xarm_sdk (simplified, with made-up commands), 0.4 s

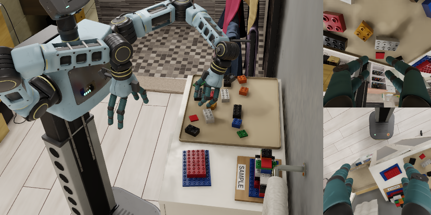R 338 -84 285, 0 0 -100, 0 100 0, 112, tips 19 -66 131, 19 66 131, -19 66 131, -19 -66 131. L 389 280 83, -29 -34 -90, 75 -66 1, 36, tips 18 26 131, 19 -26 131, -19 -26 131, -19 26 131. Base. Camera 984 -759 1062, -47 61 -64, 83 55 -8
right.set_servo_cartesian([338.1, -83.9, 285.0, 180.0, -0.1, 180.0])
right.set_gripper_position(850)
right.move_thumb(18.6, -65.8, 131.2)
right.move_index(18.6, 65.7, 131.2)
right.move_middle(-18.6, 65.7, 131.2)
right.move_ring(-18.6, -65.7, 131.2)
left.set_servo_cartesian([388.9, 280.3, 82.7, 179.5, 26.4, 48.7])
left.set_gripper_position(276)
left.move_thumb(18.3, 26.3, 131.2)
left.move_index(18.6, -26.1, 131.4)
left.move_middle(-18.6, -25.9, 130.7)
left.move_ring(-18.6, 26.4, 130.9)
base.move(0.0, 0.0, 0.0)

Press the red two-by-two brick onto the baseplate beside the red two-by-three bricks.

right.set_servo_cartesian([338.1, -83.6, 284.8, 180.0, -0.1, 180.0])
left.set_servo_cartesian([358.9, 371.5, 72.4, 179.8, 29.8, 40.1])
left.set_gripper_position(278)
left.move_index(18.6, -26.9, 131.1)
left.move_middle(-18.6, -25.9, 130.6)
left.move_ring(-18.6, 26.8, 130.9)
base.move(0.0, -0.1, 0.0)
